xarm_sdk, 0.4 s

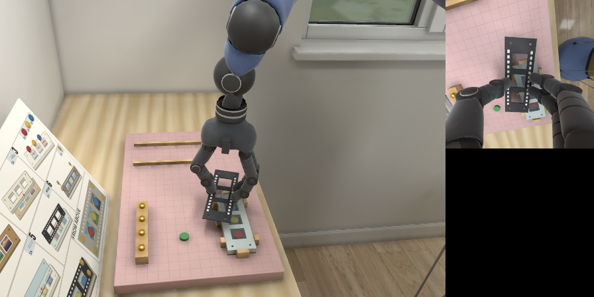R 716 -54 946, 1 -1 -100, -100 6 -1, 34, tips 0 -29 177, 15 28 178, -15 28 178. Camera 691 642 1502, 4 -84 -55, -99 -9 6
arm.set_servo_cartesian([716.2, -54.1, 946.4, -179.4, -0.5, -93.2])
arm.set_gripper_position(188)
arm.move_thumb(0.0, -28.5, 176.5)
arm.move_index(15.2, 27.6, 178.0)
arm.move_middle(-15.2, 27.7, 178.1)

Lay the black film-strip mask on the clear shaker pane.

arm.set_servo_cartesian([684.9, -6.4, 937.1, -179.5, 0.0, -77.1])
arm.set_gripper_position(104)
arm.move_thumb(0.0, -23.7, 175.2)
arm.move_index(15.2, 24.2, 176.6)
arm.move_middle(-15.2, 23.3, 176.8)
